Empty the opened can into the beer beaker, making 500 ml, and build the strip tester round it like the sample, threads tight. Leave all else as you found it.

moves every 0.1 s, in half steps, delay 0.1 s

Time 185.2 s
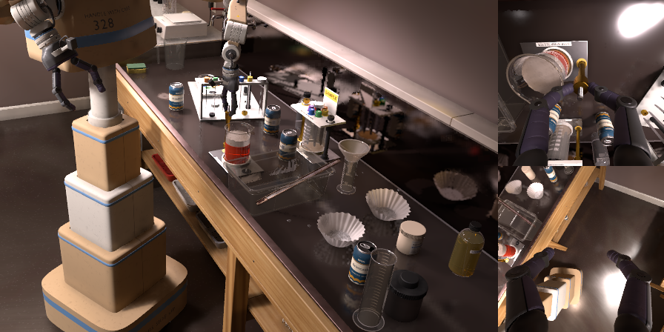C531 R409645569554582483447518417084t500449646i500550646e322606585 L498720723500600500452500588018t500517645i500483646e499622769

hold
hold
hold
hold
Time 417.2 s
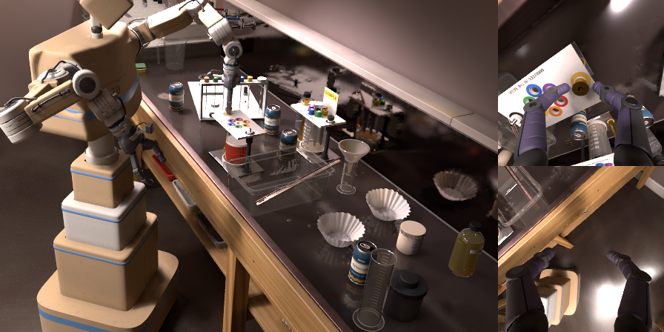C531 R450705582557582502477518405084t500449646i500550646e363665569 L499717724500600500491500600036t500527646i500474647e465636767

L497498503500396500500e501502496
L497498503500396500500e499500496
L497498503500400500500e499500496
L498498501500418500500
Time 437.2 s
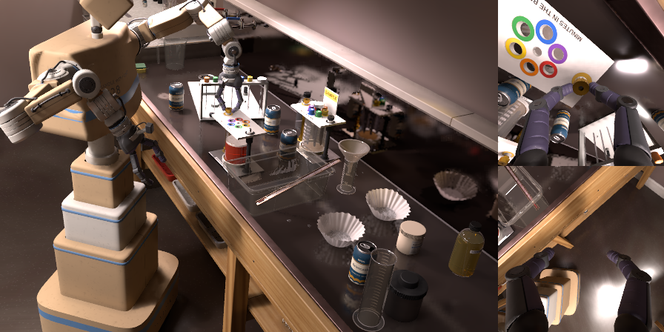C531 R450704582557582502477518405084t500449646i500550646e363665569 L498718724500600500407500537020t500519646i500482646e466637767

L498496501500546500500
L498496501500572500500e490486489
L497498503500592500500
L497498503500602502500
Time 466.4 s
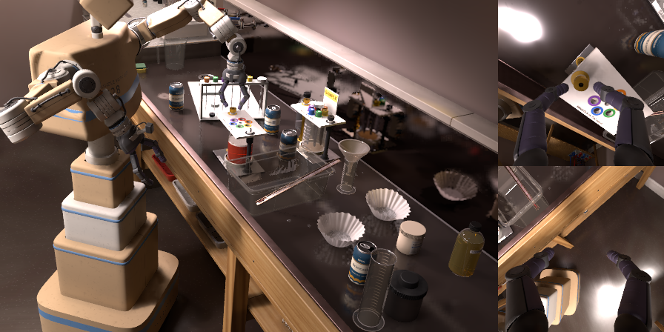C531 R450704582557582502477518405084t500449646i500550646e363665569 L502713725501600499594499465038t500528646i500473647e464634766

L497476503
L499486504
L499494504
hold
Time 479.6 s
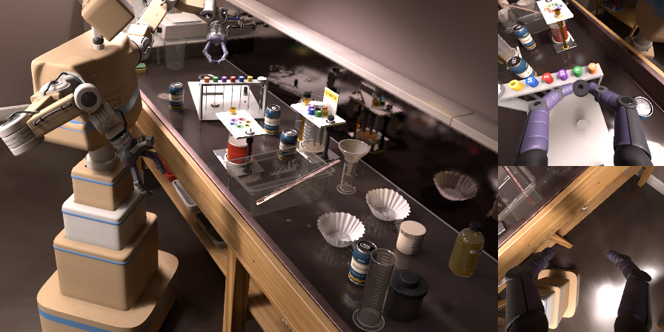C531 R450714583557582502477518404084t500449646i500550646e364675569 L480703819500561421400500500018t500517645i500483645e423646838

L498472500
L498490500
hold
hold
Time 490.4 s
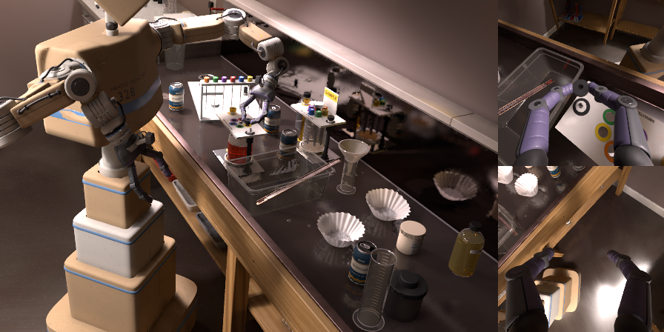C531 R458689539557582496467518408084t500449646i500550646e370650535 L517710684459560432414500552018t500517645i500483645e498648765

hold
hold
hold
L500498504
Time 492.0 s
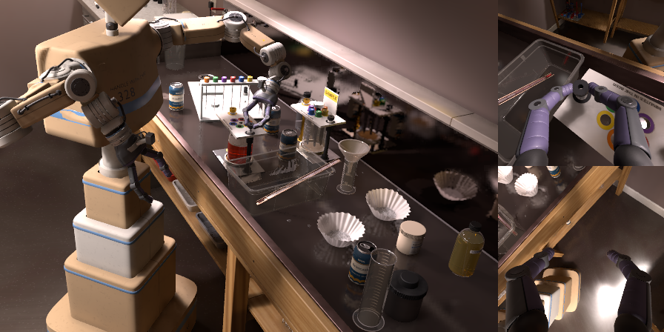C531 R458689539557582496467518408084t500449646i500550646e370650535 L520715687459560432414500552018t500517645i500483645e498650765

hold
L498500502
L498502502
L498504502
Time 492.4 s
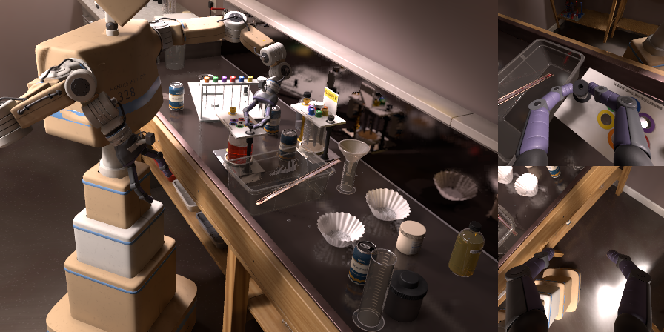C531 R458689539557582496467518408084t500449646i500550646e370650535 L520715687459560432414500552018t500517645i500483645e498651764

hold
L498502502
hold
hold
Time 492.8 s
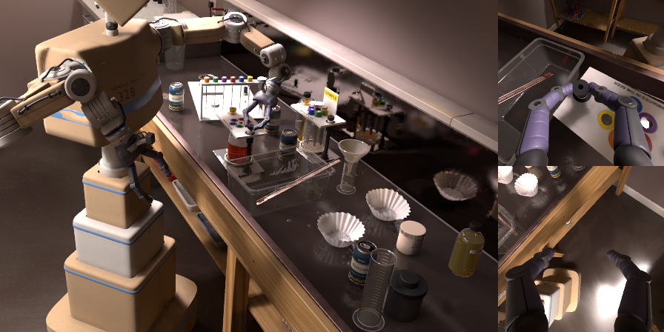C531 R458689539557582496467518408084t500449646i500550646e370650535 L520716687459560432414500552018t500517645i500483645e499651764

hold
L498498502
L498500502
L498504502
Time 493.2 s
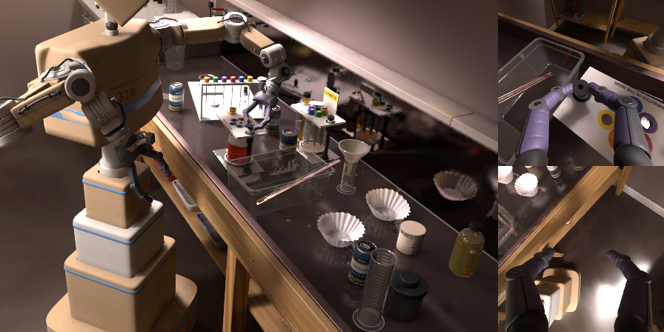C531 R458689539557582496467518408084t500449646i500550646e370650535 L520716687459560432414500552018t500517645i500483645e499651764

L498504502
L498502502
L498500502
hold
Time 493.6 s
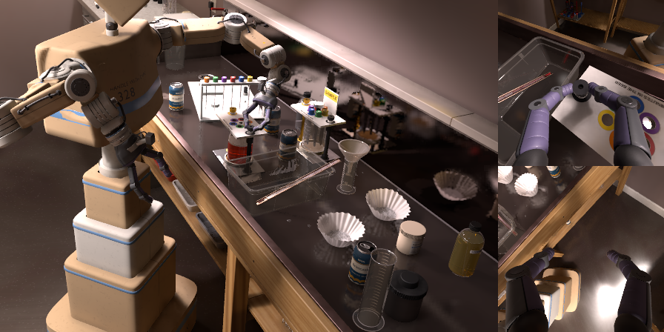C531 R458689539557582496467518408084t500449646i500550646e370650535 L520718687459560432414500552018t500517645i500483645e499652764

hold
Lt500489496i500515495
Lt500499500i500501500
Lt500502500i500498500
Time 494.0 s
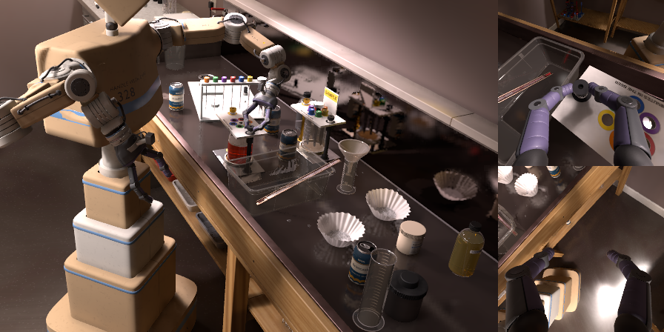C531 R458689539557582496467518408084t500449646i500550646e370650535 L520718687459560432414500552018t500517645i500483646e499652764

Lt500504500i500496500
Lt500507500i500493500
Lt500508500i500492500
Li500494500
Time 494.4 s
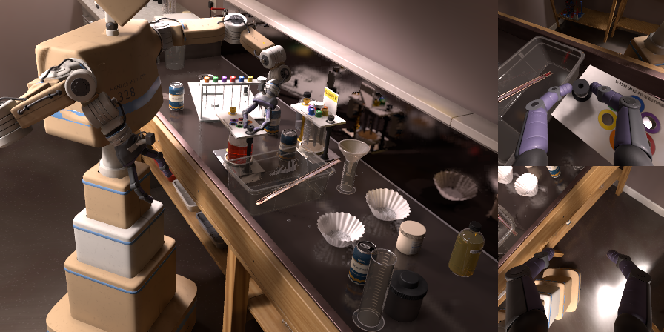C531 R458689539557582496467518408084t500449646i500550646e370650535 L520718687459560432414500552029t500523646i500477646e499652764

hold
L498498502502500498500i500499501
L498496502506500497500t500500501
L498496500513500492500
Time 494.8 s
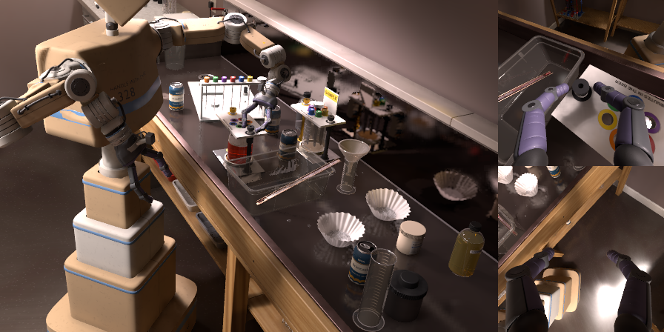C531 R458689539557582496467518408084t500449646i500550646e370650535 L520718688459562433414500551039t500528645i500473646e499652764

L496494498522500487500e502462484
L494494497529500481500
L494492497533500480500
L496494500533500480500
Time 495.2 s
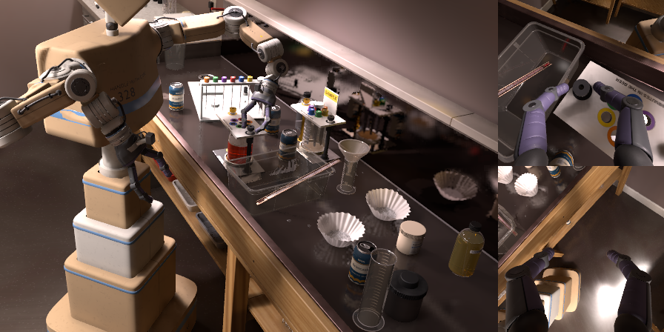C531 R458689539557582496467518408084t500449646i500550646e370650535 L520718687468578446414500551038t500528646i500473647e499643761

L496494498533500480500
L494494497535502480500
L494494497535502480500
L496496498533500480500
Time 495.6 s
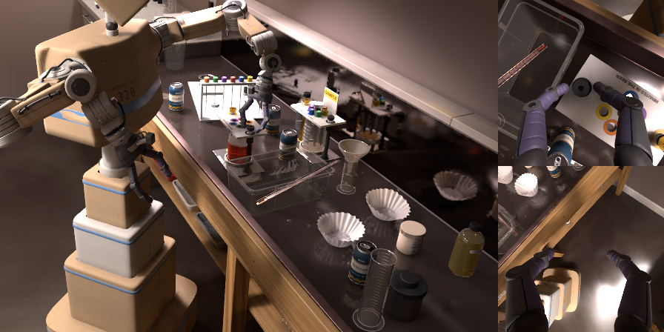C531 R458689539557582496467518408084t500449646i500550646e370650535 L519717687480593468415500552038t500528646i500473647e499634752

L494496497533500480500
L494496497533500480500
L496496498531500482500
L496496500526500483500
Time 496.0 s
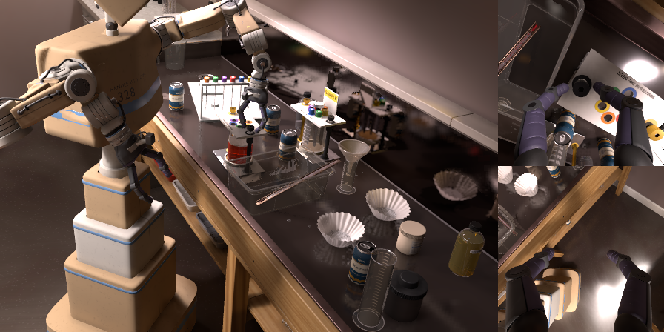C531 R458690539557582496467518408084t500449646i500550646e370650535 L519717686493599488415500552038t500528646i500473647e498629743

L496498501518500488500
L498498502511500493500
hold
hold
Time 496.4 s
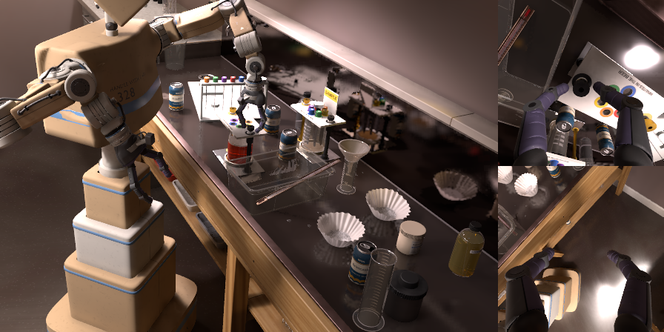C531 R458690539557582496467518408084t500449646i500550646e370650535 L519717686500600500415500552038t500528646i500473647e497626733

hold
Lt500494500i500506500
hold
Lt500494500i500506500
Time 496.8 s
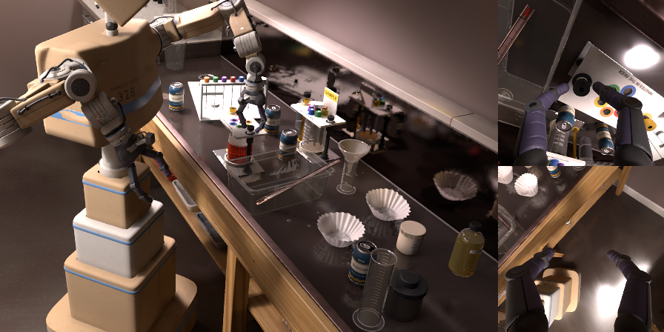C531 R458689539557582496467518408084t500449646i500550646e370650535 L519717686500600500415500552033t500525646i500475647e497626733

Lt500494500i500506500
Lt500494500i500506500
Lt500497500i500506500
Lt500500499i500503499
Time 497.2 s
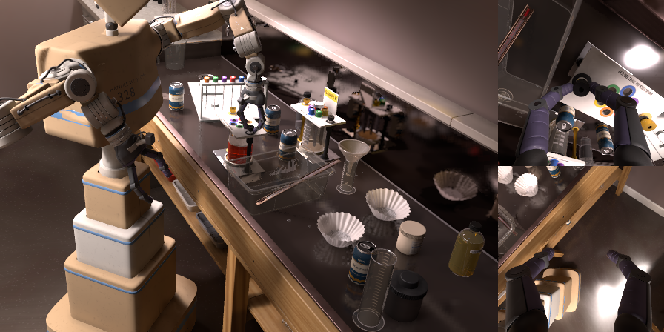C531 R458689539557582496467519408084t500449646i500550646e370650535 L519717686500600500415500552021t500519647i500481647e497626733

Lt500493497i500508497
Lt500488495i500515494
Lt500484494i500519492
L498498504500504500500
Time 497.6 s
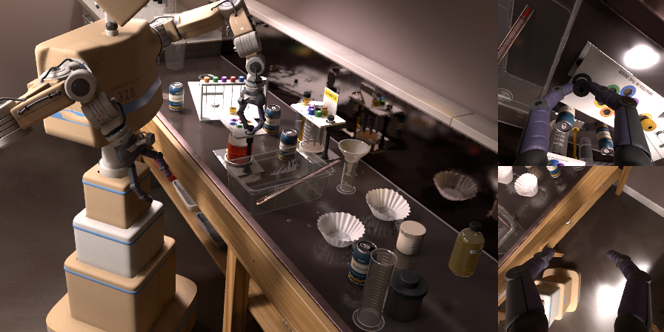C531 R458690539557582496467519408084t500449646i500550646e370650535 L519717686500600500415500552019t500518646i500483647e497626733

L498496504500522500500i500519492
L498496502500546500500
L498498502500574500500
L500498504498592500500
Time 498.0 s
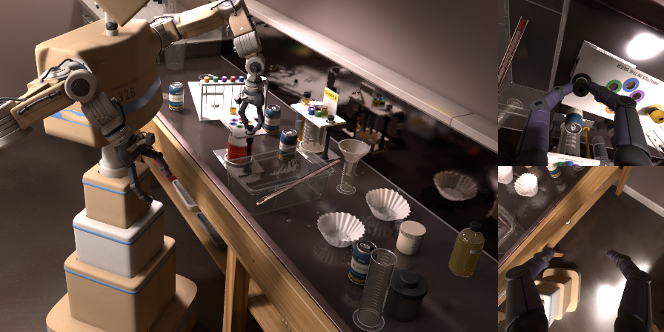C531 R458690539557582496467518408084t500449646i500550646e370650535 L519717686500600500429500570018t500518646i500483646e497626733

L500496504498602500500e498496498
L500496504500606500500
L500498502500606500500e502506496
L500498502500604500500
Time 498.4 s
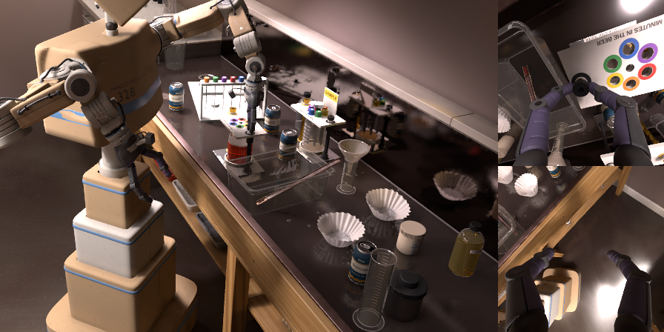C531 R458690539557582496467519408084t500449646i500550646e370650535 L519717686500600500504500600018t500518646i500483646e496625732

L500496502500606500500e502506496
L498496502500606498500
L500498502498604498500e500500496
L500496502500606500500
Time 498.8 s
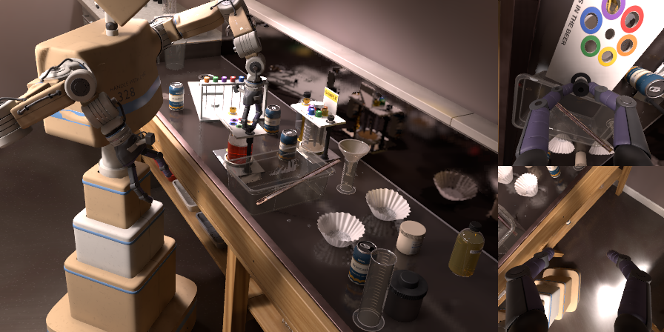C531 R458689539557582496467519408084t500449646i500550646e370650535 L519717686500600500573500568018t500518646i500483646e497625733

L498496502500604500500e500504496
L500498502500606500500
L500498502500606500500e502504498
L498496502500606498500
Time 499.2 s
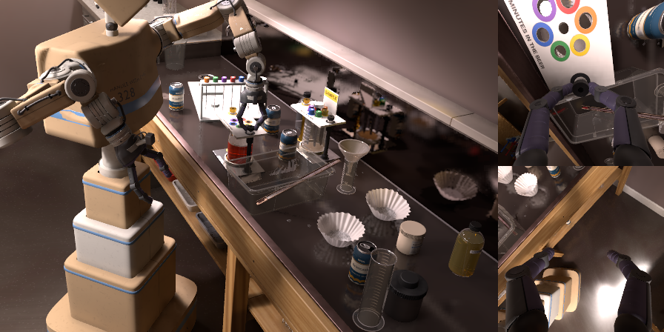C531 R458689539557582496467519408084t500449646i500550646e370650535 L519717686500600500600500500018t500517646i500482647e496625732

L498496502498606500500e502504498
L498498502500604500500
L498498502500604500500e500502496
L498496502500604500500e502506498
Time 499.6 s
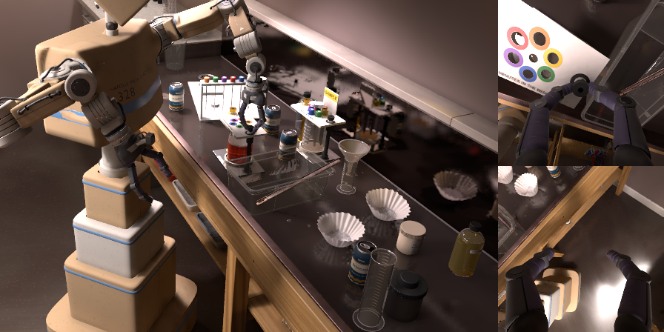C531 R458690539557582496467518408084t500449646i500550646e370650535 L519717686500600500577500436018t500517646i500482647e496625732

L498496502498604500500
L498498502498604500500e500502498
L498496502500606500500
L498496502500606500500e502506496
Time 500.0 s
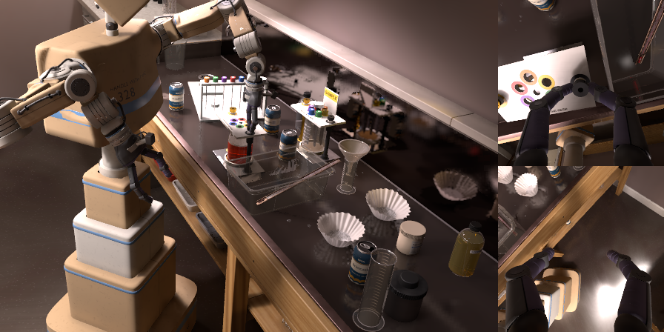C531 R458690539557582496467518408084t500449646i500550646e370650535 L519717686500600500512500401018t500517646i500482646e496625732

L498498502498604498500
L498498504498604500500e502504500
L498496504500606500500
L498498502500604500500
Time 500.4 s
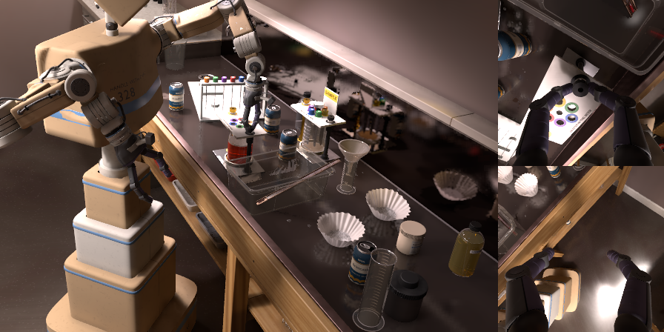C531 R458689539557582496467518408084t500449646i500550646e370650535 L519717686500600500441500420018t500517646i500482647e496625732

L498496502500586500500
L498496504500562500500
L500498504500534500500
hold
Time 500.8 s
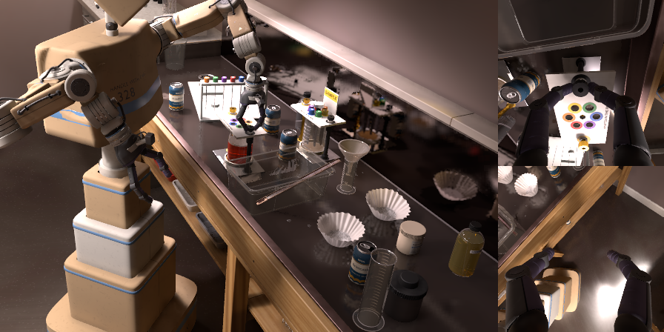C531 R458690539557582496467518408084t500449646i500550646e370650535 L519717686500600500407500464018t500517646i500482647e495623731

hold
hold
hold
hold
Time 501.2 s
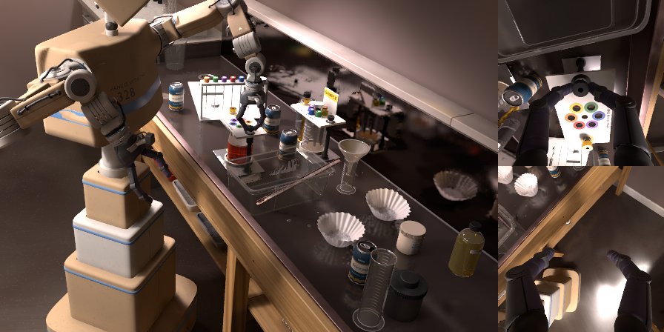C531 R458690539557582496467518408084t500449646i500550646e370650535 L519717686500600500406500465018t500517646i500482647e495622731

L500496504
hold
hold
Lt500490497i500516494
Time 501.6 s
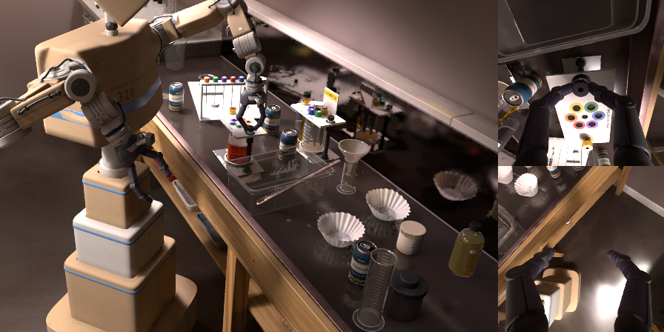C531 R458690539557582496467519408084t500449646i500550646e370650535 L519717686500600500406500465018t500517646i500482647e495622731

Lt500497499i500505498
Lt500501500i500499500
Lt500503499i500497500
Lt500504499i500495500
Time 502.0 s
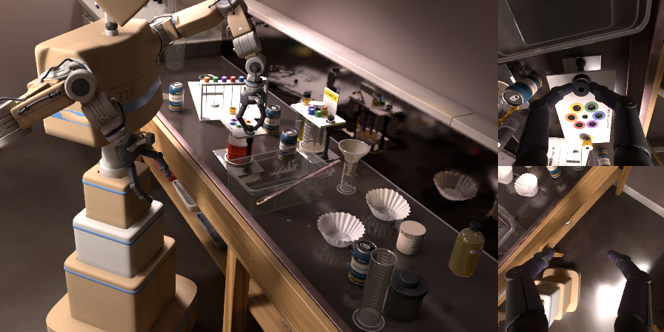C531 R458690539557582496467518408084t500449646i500550646e370650535 L519717686500600500406500465022t500519646i500481647e495622731

Lt500507500i500492500
Lt500506500i500494500
hold
L498498504498498500500t500501500
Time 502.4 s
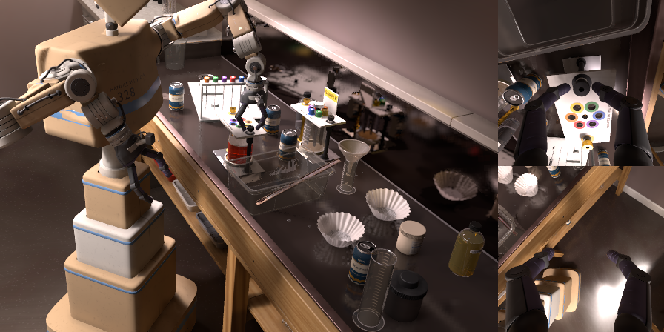C531 R458690539557582496467518408084t500449646i500550646e370650535 L519717686500600500406500465035t500526646i500475647e495622731

L498498504498478500500
L500498504500454500500
L500498502500426500500
L498498502500406500500
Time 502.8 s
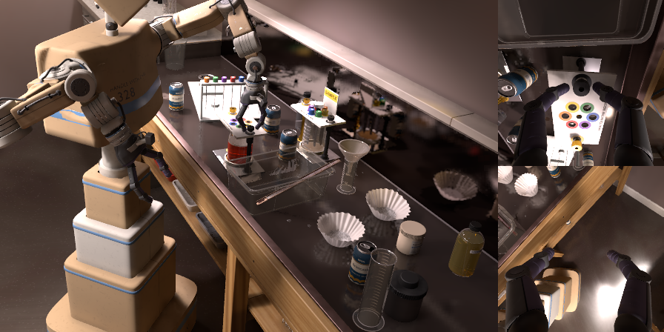C531 R458690539557582496467518408084t500449646i500550646e370650535 L519717686500600500422500438036t500527646i500474647e496624732

L498498504500398500500
L498498504500396500500
L498498504500394500500
L500496502500392500500
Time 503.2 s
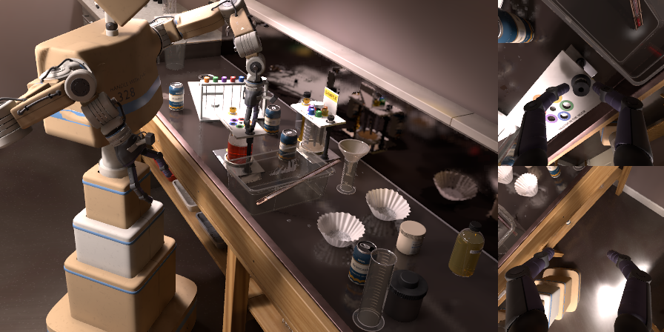C531 R458690539557582496467519408084t500449646i500550646e370650535 L519717686500600500477500403036t500527646i500474647e498627733

L498498502500394500500
L498498502500394500500e502506496
L498498504500396500500e499498494
L498496504500394500500
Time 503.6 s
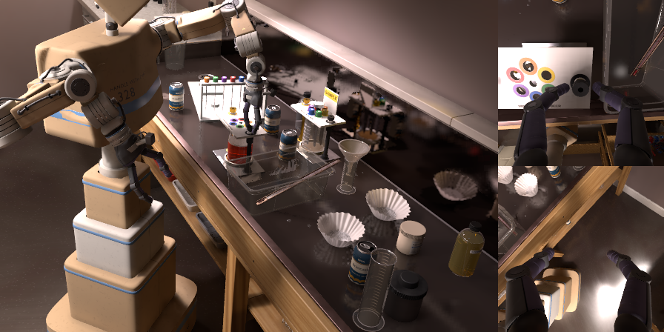C531 R458689539557582496467519408084t500449646i500550646e370650535 L519717686500600500560500420036t500527646i500474647e499629734

L498498504500394500500e500502496
L500498504500394500500
L500498502500392500500e499498494
L498498502500396500500
